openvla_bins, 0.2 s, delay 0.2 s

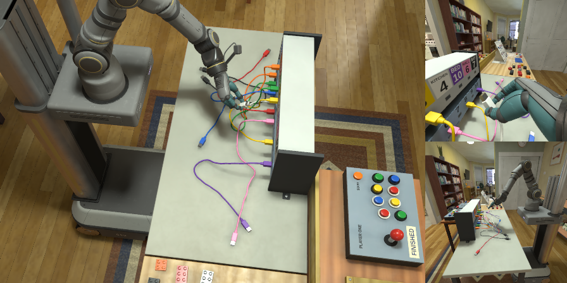R 87 -114 1325, 66 53 53, -26 83 -50, 3, tips 14 28 105, 13 51 105, 5 37 55. Base. Camera 1262, 0 -52 -86

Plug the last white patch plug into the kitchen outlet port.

140 130 128 128 127 126 0 128 129 127 128 128 128 128 128 127 128 128 128
